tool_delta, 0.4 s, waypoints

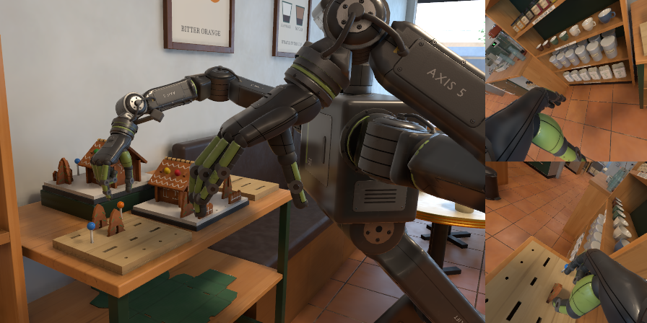R -295 305 981, 15 99 -4, -49 4 -87, 30, tips 15 16 124, 15 78 125, 6 44 74, -10 40 66, -21 39 59. L 14 152 466, 0 100 0, 99 0 13, 96, tips 15 12 123, 21 -106 124, 4 -106 125, -13 -107 122, -28 -104 102. Base. Camera 1236, 1 22 97, 100 -2 0

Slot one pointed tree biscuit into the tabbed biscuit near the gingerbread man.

R485509536494500504499t500500500m500500500r500500500l500500500 L500500500500500500500 B500500500
